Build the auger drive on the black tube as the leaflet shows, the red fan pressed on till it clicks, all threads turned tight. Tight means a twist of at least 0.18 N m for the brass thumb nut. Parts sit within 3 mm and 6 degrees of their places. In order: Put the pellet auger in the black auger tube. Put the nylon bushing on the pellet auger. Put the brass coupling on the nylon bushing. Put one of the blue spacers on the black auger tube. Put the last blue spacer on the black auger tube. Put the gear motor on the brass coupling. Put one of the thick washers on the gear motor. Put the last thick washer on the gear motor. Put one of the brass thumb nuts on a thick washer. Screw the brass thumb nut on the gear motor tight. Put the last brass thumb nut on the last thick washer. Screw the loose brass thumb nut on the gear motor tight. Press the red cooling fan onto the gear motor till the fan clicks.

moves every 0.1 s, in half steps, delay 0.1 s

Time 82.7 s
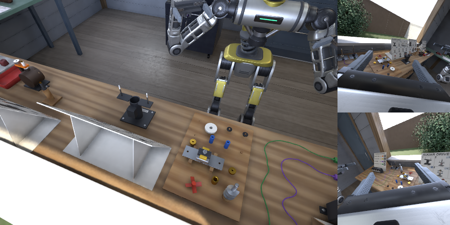C550 R526580434524507403403503477110e510648497 L631590385409507460459491591110e693655425

hold
B505500500
B518500500
B534500500
B546500500
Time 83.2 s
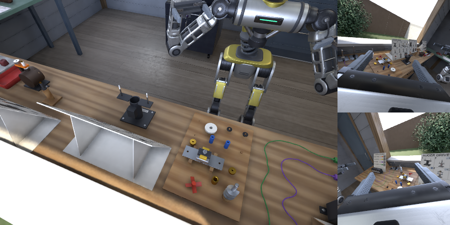C550 R524580430524507403403503477110e509648494 L629589381409507460459491591110e692655422

B550500500
B547500500
B538500500
B523500500
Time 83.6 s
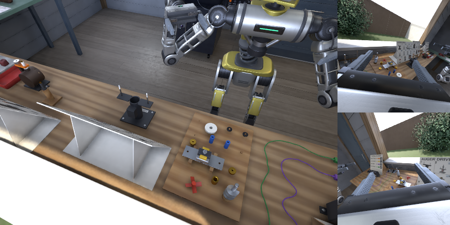C550 R518580408524507403403504477110e503648474 L623590360409507460459490591110e686655402

hold
hold
hold
hold
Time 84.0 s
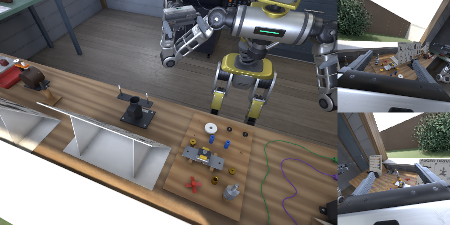C550 R517580406524507403403503477110e501648468 L622590357409507460460491591110e684655396

hold
hold
R505502484503500500460
R512504462506502501460
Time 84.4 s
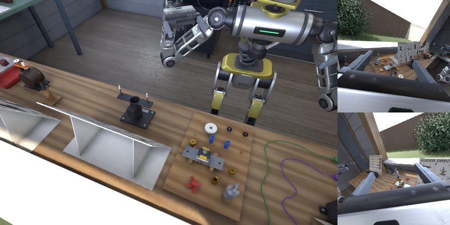C550 R517580405524507403403503477108e501648469 L622590357409507460459491591110e684655396

R520506436511504502460
R527512415517506503466
R531518403517506503500e460440480
R531522400517506503500e469442461
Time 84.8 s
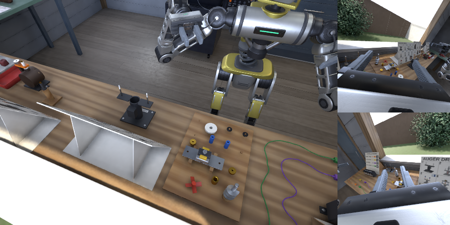C550 R522582389520517404402504480036e495640468 L622590357409507460459491591110e684655396

R530528399518506501500e481448440
R531530400518508501500e498462420
R531534400518508504500e516476407
R532536402518506504500
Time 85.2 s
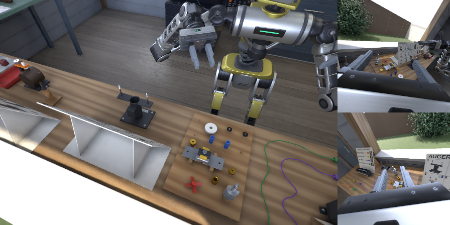C550 R528588367515531406401505486036e491629455 L622590357409507460459491591110e684655396

R532542405518506501500
R530544406518506501500
R530546406518506501500
R530550406518506504500
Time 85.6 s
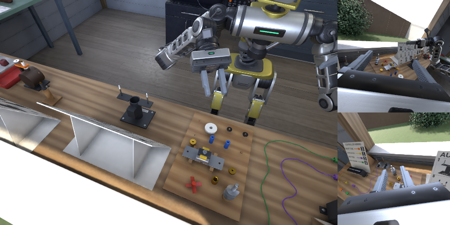C550 R535598346510544411401505491036e498626436 L622590357409507460459491591110e684655396

R530554409518506504500
R531558410518506501500
R530562413518506501500
R528564417520506503500
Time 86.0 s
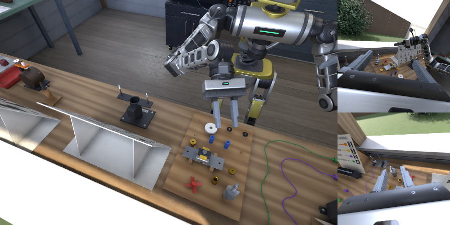C550 R541610326505557418400504496036e508624422 L622590357409507460459491591110e684655396

R526568421517506503500
R526572424517506503500
R526576427517506503500
R524576435517506503500
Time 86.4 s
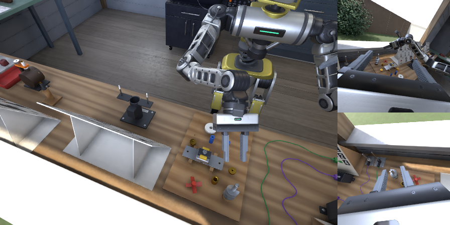C550 R546625308500568427400501501036e521620411 L622590357409507460459491591110e684655396

R518560454514504502500
R511538472508502501500
R505520486
hold
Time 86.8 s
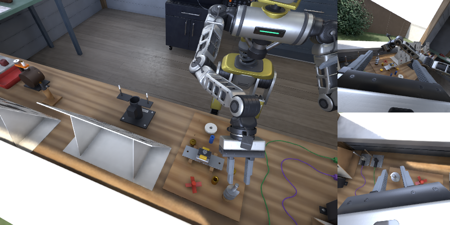C550 R549637299497574433400500504036e533616404 L622590357409507460459491591110e684655396

hold
hold
R507510502
R512520503
R508534501e498510501
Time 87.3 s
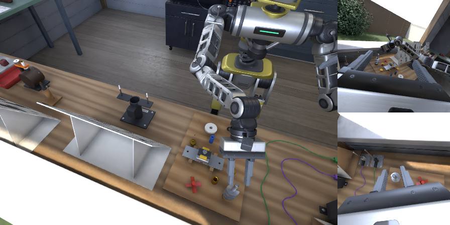C550 R550638299497574433400500504036e534616404 L622590357409507460459491591110e684655396

R506542501e497512502
R501536502
R503524500
R500510500
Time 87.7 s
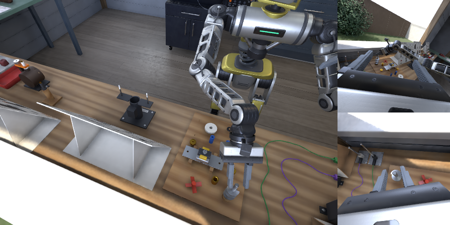C550 R551646300497574433400500504036e534619405 L622590356409507460459491591110e684655396

R500504500
hold
R500500500502500499464
hold
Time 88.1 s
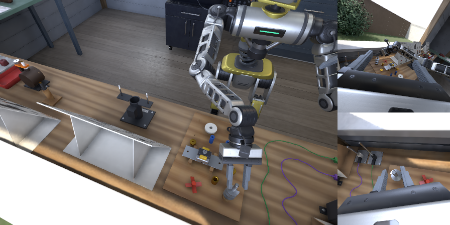C550 R551647300497574433400500504036e534620405 L622590357409507460459491591110e684655396

hold
hold
R500492500
R500476500
